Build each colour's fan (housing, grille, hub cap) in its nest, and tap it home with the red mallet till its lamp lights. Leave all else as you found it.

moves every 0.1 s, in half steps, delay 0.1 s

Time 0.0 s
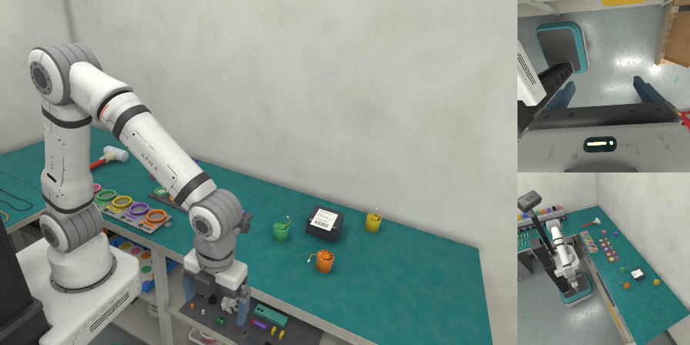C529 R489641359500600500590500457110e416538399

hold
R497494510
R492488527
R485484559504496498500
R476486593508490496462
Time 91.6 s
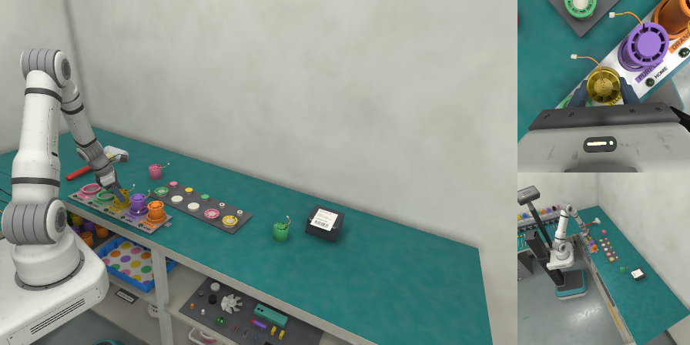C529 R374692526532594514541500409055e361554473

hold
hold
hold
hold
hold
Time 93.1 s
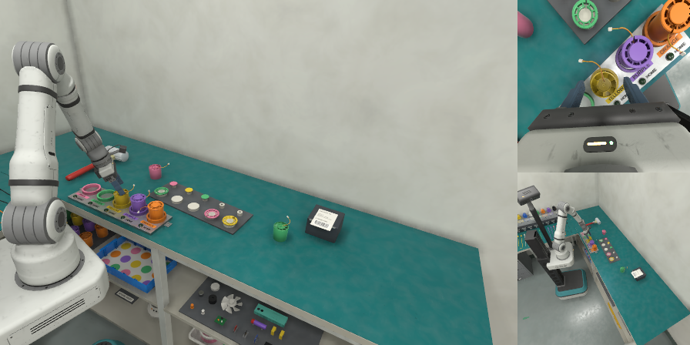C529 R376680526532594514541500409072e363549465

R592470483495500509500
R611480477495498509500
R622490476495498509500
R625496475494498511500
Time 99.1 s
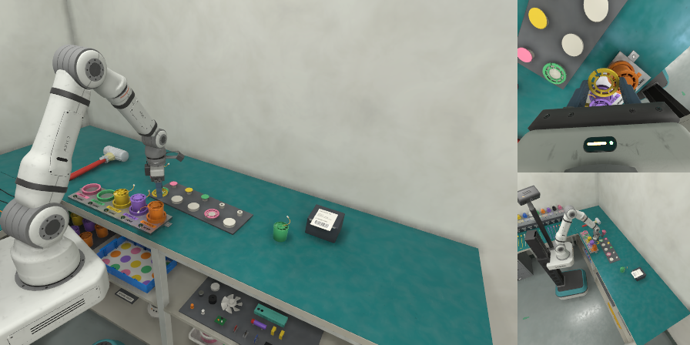C529 R408678518501600500524500403056e385548461

R371500527500512503500
R378506524502512501500
R390510521502510501500
R419518516499508502500
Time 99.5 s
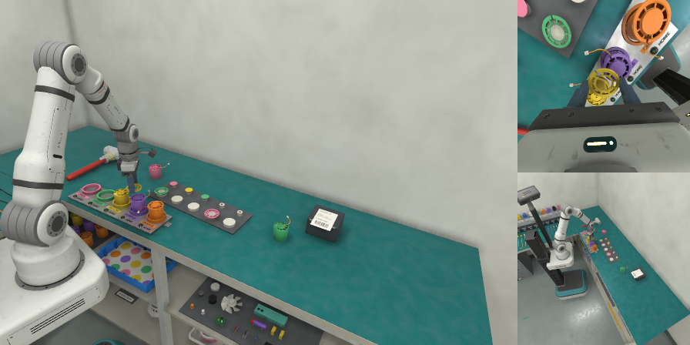C529 R383678523501600500516500401056e374548464

R450520512
R477514507
R493506502502500501500
R500500500
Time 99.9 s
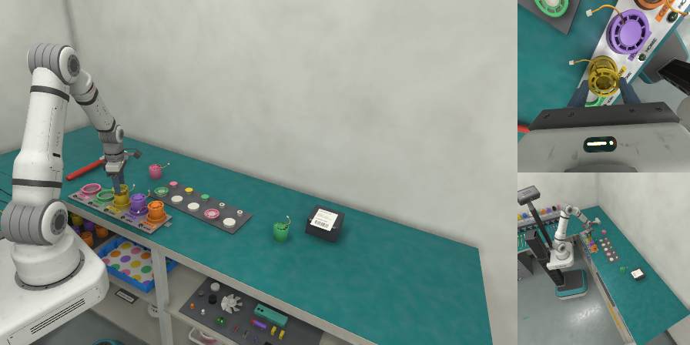C529 R373681525500600499513499401056e371550467

hold
hold
hold
R502510501
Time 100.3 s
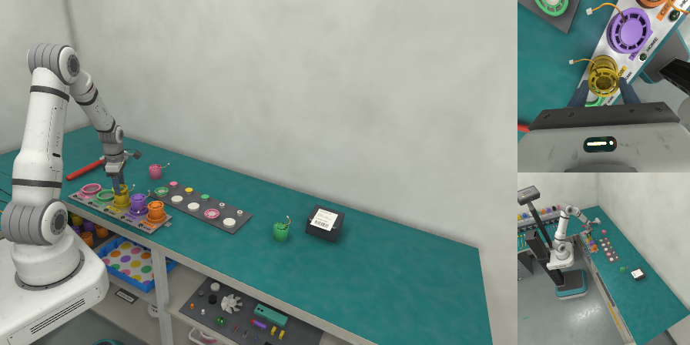C529 R373682525500600500513500401056e371550467

R503520502
R503522502
R502520501
R500518500
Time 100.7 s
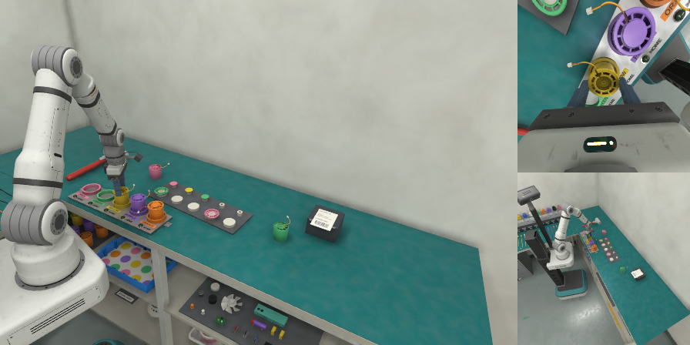C529 R374685526500600500513500401056e371552469

R500522500
hold
R501520498500500500500
hold
hold
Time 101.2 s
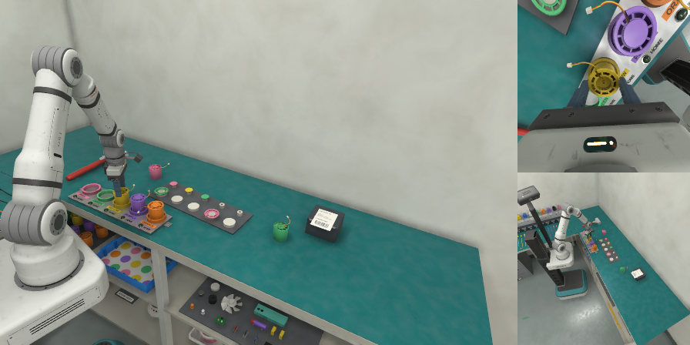C529 R374685526500600500513500401056e371552470

R501510498
R501502498
R501500498
R501500498500500500518
R500500500
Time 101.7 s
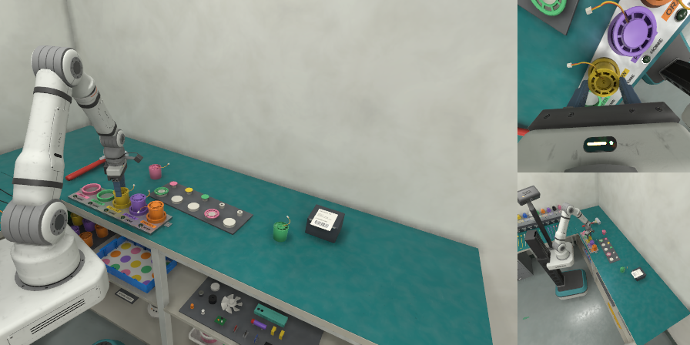C529 R374685525500600500513500401056e371552469

hold
hold
hold
hold
